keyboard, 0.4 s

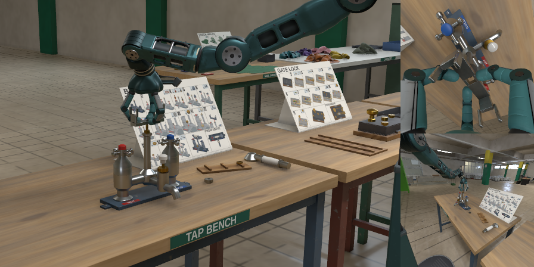R -152 387 1703, -1 100 1, -29 1 -96, 31, tips 0 -24 135, 22 13 136, -18 11 136. Base. Camera 1465, 0 24 97, 100 -1 0

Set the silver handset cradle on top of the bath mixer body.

> a1 f14 w1 e1 x14
